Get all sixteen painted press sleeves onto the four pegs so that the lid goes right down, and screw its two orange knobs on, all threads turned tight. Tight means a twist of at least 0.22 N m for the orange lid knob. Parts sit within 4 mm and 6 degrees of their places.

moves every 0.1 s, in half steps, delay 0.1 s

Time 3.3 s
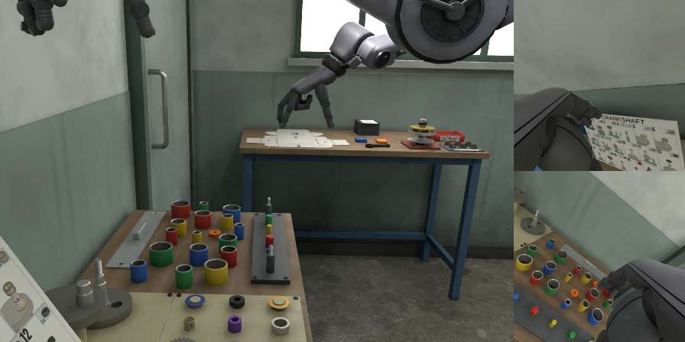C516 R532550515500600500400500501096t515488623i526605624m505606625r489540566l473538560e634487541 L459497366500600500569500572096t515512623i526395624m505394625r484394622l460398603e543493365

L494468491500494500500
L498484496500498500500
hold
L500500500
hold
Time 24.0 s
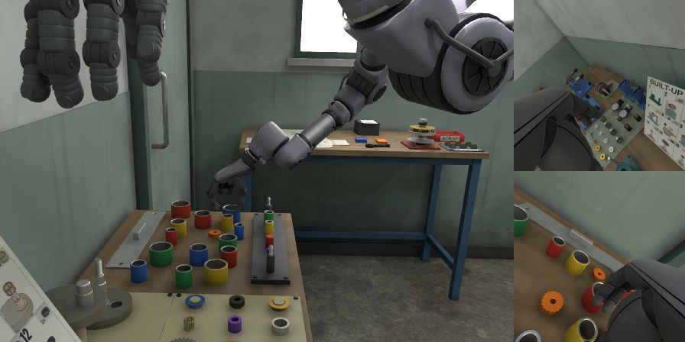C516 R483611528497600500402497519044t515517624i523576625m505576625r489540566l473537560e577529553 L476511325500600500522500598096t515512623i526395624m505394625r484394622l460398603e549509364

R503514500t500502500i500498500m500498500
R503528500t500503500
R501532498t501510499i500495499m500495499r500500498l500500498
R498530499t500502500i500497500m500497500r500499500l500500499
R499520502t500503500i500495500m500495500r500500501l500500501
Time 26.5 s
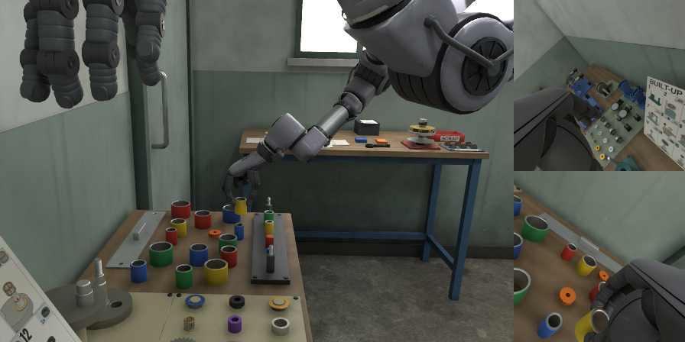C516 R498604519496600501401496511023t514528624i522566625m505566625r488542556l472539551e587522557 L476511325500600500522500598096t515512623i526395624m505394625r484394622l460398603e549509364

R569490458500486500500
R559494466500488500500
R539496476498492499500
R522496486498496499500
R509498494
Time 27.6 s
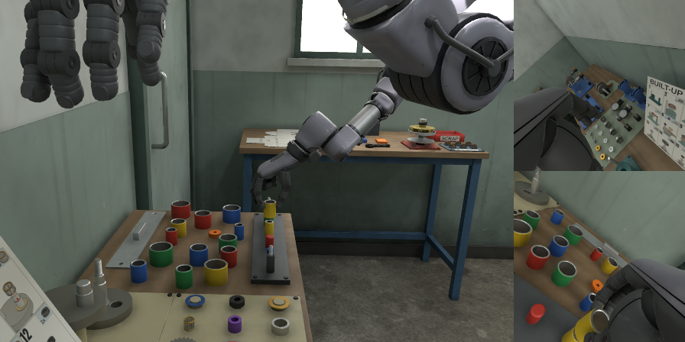C516 R512604511496600500400496501023t514528624i522566625m505566625r488542556l472539551e602524549 L476511325500600500522500598096t515512623i526395624m505394625r484394622l460398603e549509364

R500520500
R499522502
R500532500
R501536498
R500536500t505529489i499485496m500485494l500501500
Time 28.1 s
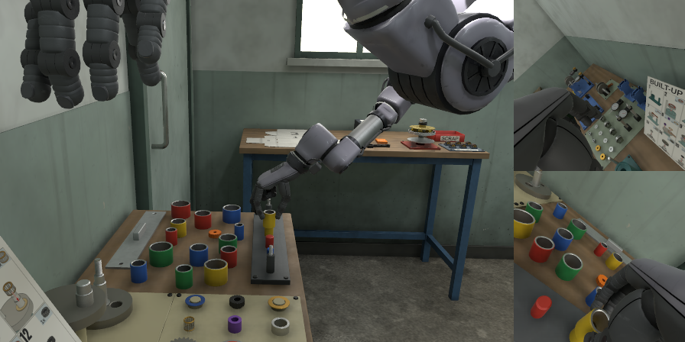C516 R512611511495600500400495501023t514528624i522566625m505566625r488542556l472539551e603529544 L476511325500600500522500598096t515512623i526395624m505394625r484394622l460398603e549509364

R499524502t502510498i500495499m500495499
R500512500t499500500i500500499m500501500l500499500
R500504500t499500500i500500499l500499500
Rt499500500i500501500
Rt500500499m500500499
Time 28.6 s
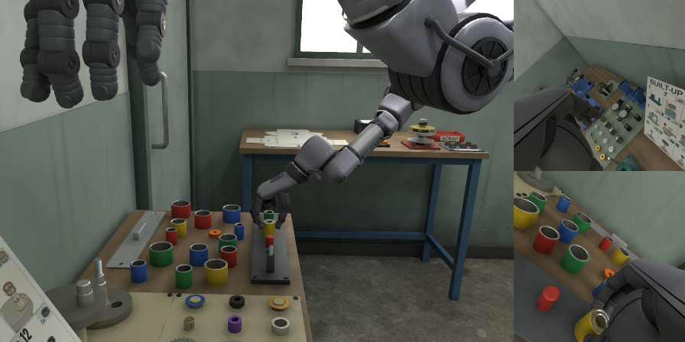C516 R511616511495600500400495501027t514525624i522567625m505568625r488542556l473539551e603531541 L476511325500600500522500598096t515512623i526395624m505394625r484394622l460398603e549509364

Rt500498499i500503500m500503499
Rt501493500i501507500m500507500r500499503l500499502
Rt501490500i501509500m500509500r500499505l500499505
Rt501494501i501506501m500505501r500499506
R500498500i500502500r500499506l500499505
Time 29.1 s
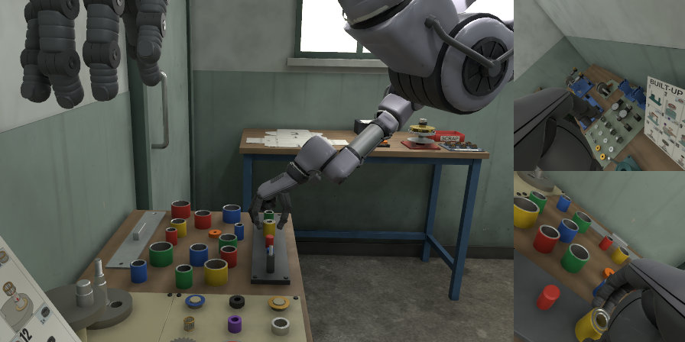C516 R512616511495600500400495501043t515517624i523576625m505576625r488541560l473538554e603531541 L476511325500600500522500598096t515512623i526395624m505394625r484394622l460398603e549509364

R500490500r500499505l500500504
R500480500t500501500l500500503
R497460500
R487446501t500499500i500502500m500501500r500500501
R458456504t500496500i500504500m500504500
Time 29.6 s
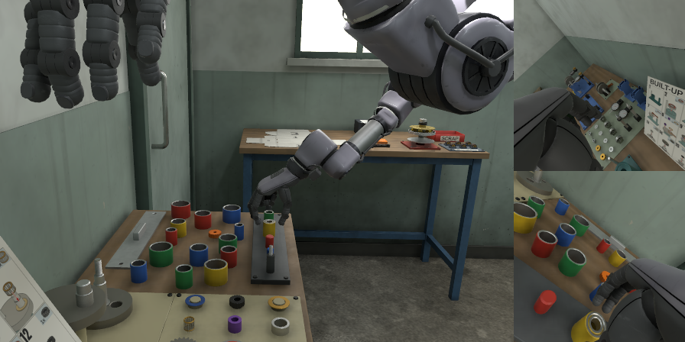C516 R511609511495600500400495502044t515517624i523576625m505576626r489540565l473538559e602527547 L476511325500600500522500598096t515512623i526395624m505394625r484394622l460398603e549509364

R424476507
R407494507i500503500
R401506508501500498500
R403512509
R401512508500500500500
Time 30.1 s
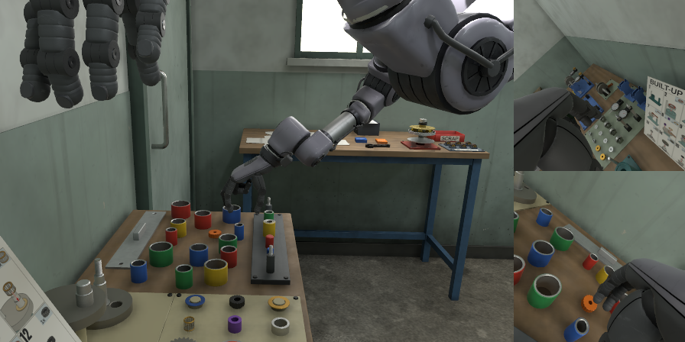C516 R490606513496600500400496501052t515513624i524581625m505580626r489540566l473538559e582532549 L476511325500600500522500598096t515512623i526395624m505394625r484394622l460398603e549509364

R400512510
R404512508
R407512507
R417510507
R428508508
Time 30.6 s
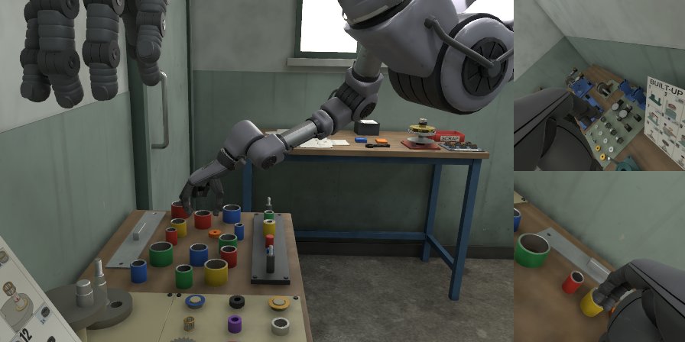C516 R463610515496600500400496501052t515513624i524581625m505580626r489540566l473538559e563541540 L476511325500600500522500598096t515512623i526395624m505394625r484394622l460398603e549509364

R442506506
R464504502
R479504502
R492502501
hold
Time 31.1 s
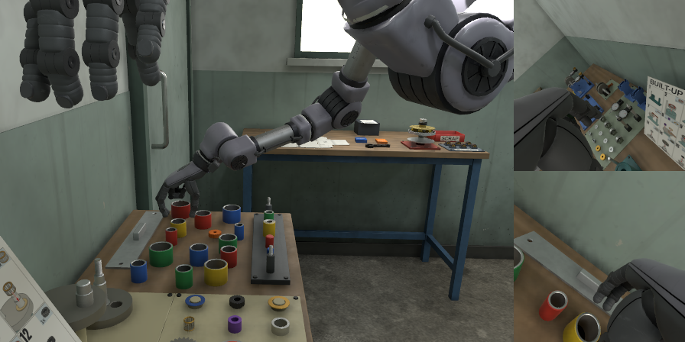C516 R452611517496600500400496501052t515513624i524581625m505580626r489540566l473538559e555543535 L476511325500600500522500598096t515512623i526395624m505394625r484394622l460398603e549509364

R500500500
hold
R500502500t500503500i500498500m500498500
R500512500i500499500
R500526500498500499500t501509499i500496500m500496499r500500499l500500499
R498530499t500501500i500500501m500499500r500499500l500500501
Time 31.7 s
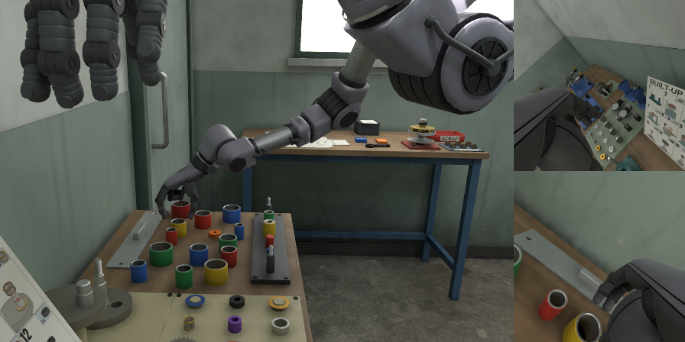C516 R452614517496600500400496501047t515517624i523579625m505578625r489540566l473538559e555544533 L476511325500600500522500598096t515512623i526395624m505394625r484394622l460398603e549509364

R500528500t500506499i500496500m500496499r500500499l500500499
R500520500t500499500i500499500m500499500r500500501l500500501
R500512500t500503500i500495499m500496500
Rt500503501i500495500m500496501
Rm500496500
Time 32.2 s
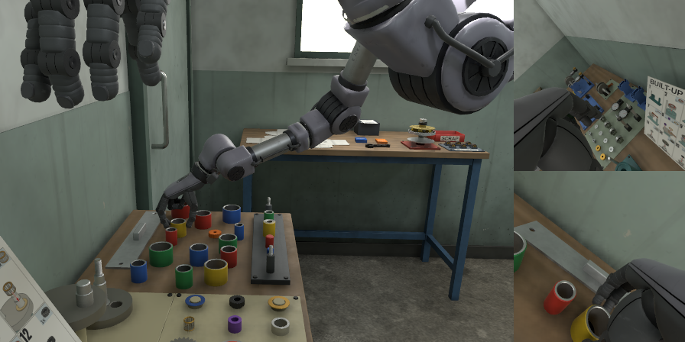C516 R452619517496600500400496501038t515521624i523574625m505574625r489540566l473538560e554546530 L476511325500600500522500598096t515512623i526395624m505394625r484394622l460398603e549509364

Rt500498500i500496500m500495500
Rt500507499m500496499r500500499l500500499
Rt502523494i499490498m500490497r500500497l500500498
Rt504538487i499484496m500484494l500500497
Rt504540483i499481494m500481492r500500497
R500500500t504540484i498479494m500479492r500500497l500500498
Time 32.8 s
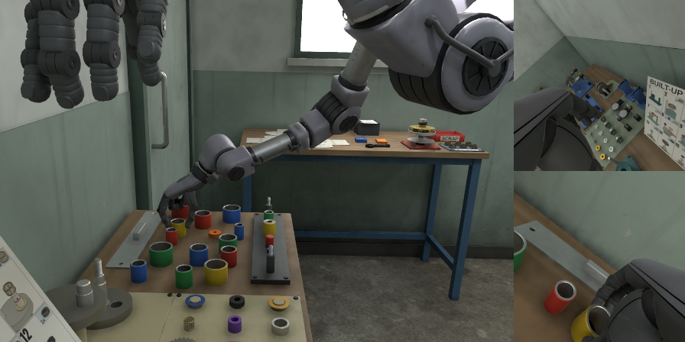C516 R452619517496600500400496501033t515524624i523571625m505571625r489540563l473538557e554546530 L476511325500600500522500598096t515512623i526395624m505394625r484394622l460398603e549509364

Rr500500497l500500498
Rr500500497l500500498
R500498500r500500497l500500498
R500488500
R503476500t505540483r500501498l500501498
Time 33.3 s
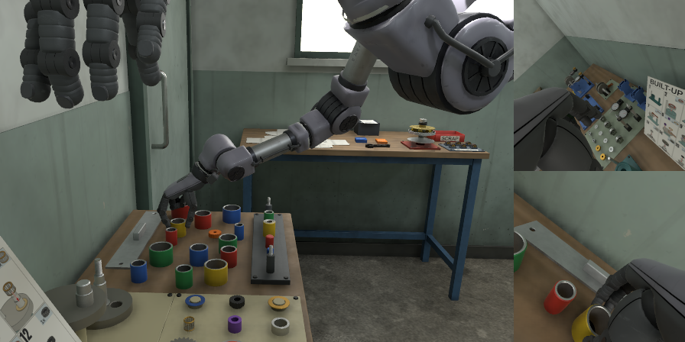C516 R452618516496600500400496501033t514524624i523571625m505571625r489540559l473538554e554545530 L476511325500600500522500598096t515512623i526395624m505394625r484394622l460398603e549509364

R516456499
R534446497
R567458496r500501498l500501498
R593476493
R609486491
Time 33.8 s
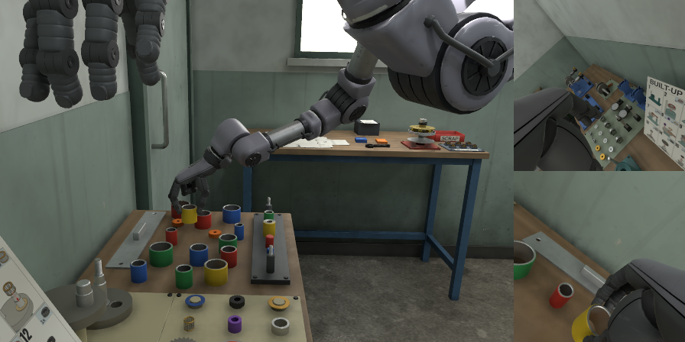C516 R465607515496600500400496501032t514524624i523571625m505572626r488542556l472539551e566538543 L476511325500600500522500598096t515512623i526395624m505394625r484394622l460398603e549509364

R607488490
R607486490
R607488490
R605488491
R599488492
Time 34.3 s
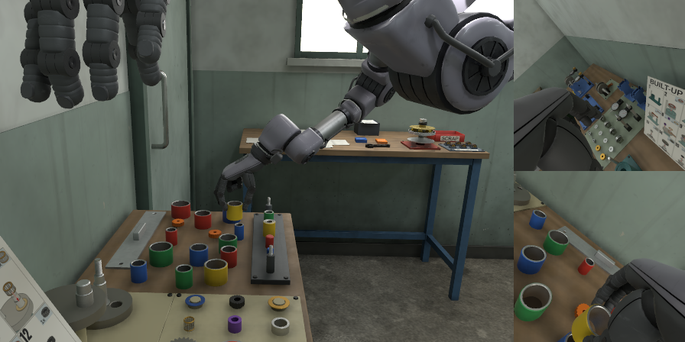C516 R495604513496600500400496502032t514524624i523571625m505572626r488542556l472539551e587528552 L476511325500600500522500598096t515512623i526395624m505394625r484394622l460398603e549509364

R586490492
R568492494t506539484m500479491r500501500l500501500
R545494495
R526496498
R512498501
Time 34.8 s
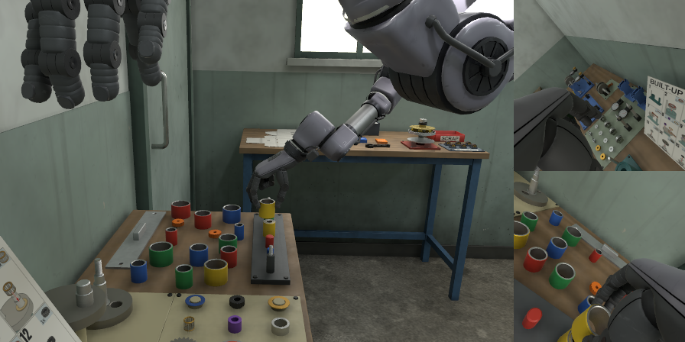C516 R511602511496600500400496501032t515524624i523571625m505571625r488543556l472540551e600522552 L476511325500600500522500598096t515512623i526395624m505394625r484394622l460398603e549509364

hold
R500500500
hold
R500502500
R500512500
R501522498
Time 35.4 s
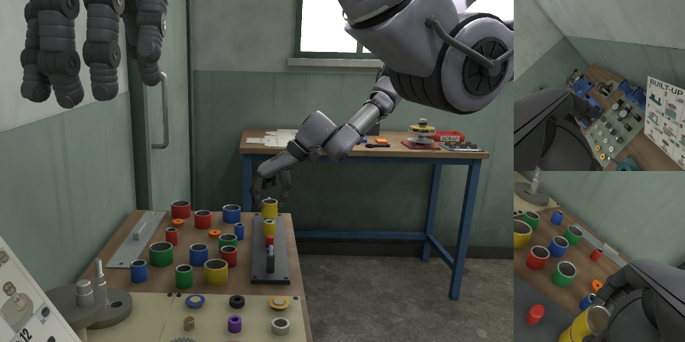C516 R511602511496600500400496501032t515524624i523571625m505571625r488543556l472540551e601522552 L476511325500600500522500598096t515512623i526395624m505394625r484394622l460398603e549509364

R501522498
R498518499
R499524502
R500532500
R500536500
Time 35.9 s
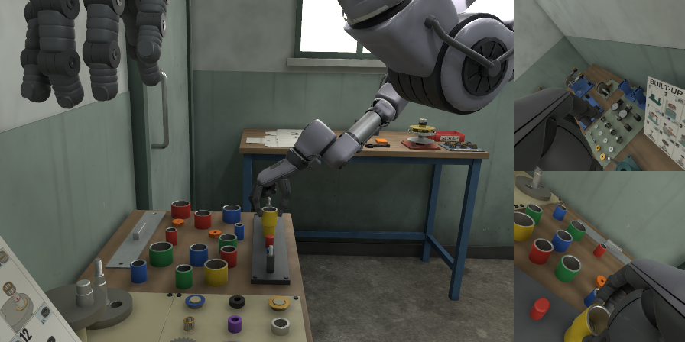C516 R512609511496600500400496501032t515524624i523571625m505571625r488543556l472540551e603528546 L476511325500600500522500598096t515512623i526395624m505394625r484394622l460398603e549509364

R500536500t504531489i499484496m500484494
R500524500t501511498i500495499m500494499
R500512500t500499500i500501500m500501500
hold
Ri500501500
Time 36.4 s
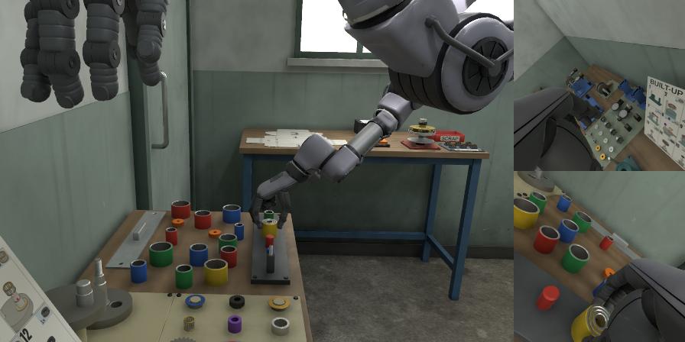C516 R511616511496600500400496501036t515521625i523572625m505572626r488543556l472540551e603531542 L476511325500600500522500598096t515512623i526395624m505394625r484394622l460398603e549509364

Rt500500499m500501500
Rt500498500i500503500m500503500
Rt500493500i501507500m500507500r500499503l500499502
Rt500490500i501509500m500509500r500498506l500499504
R500500500t500493500m500506500r500497507l500499504
Rt500497500i500502500m500501500r500499506l500499505
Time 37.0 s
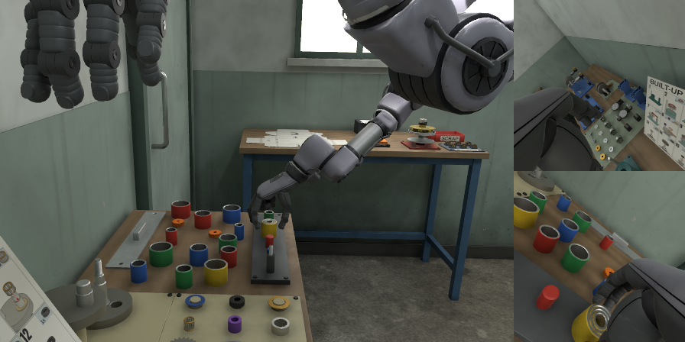C516 R512616511496600500400496501053t515513624i524581626m505581626r488541560l472539554e603531542 L476511325500600500522500598096t515512623i526395624m505394625r484394622l460398603e549509364

R500498500i500499500r500500504
R500490500t500501500l500499503
R500480500l500499502
R500460500r500500501
R497442500t500502500i500498500m500498500
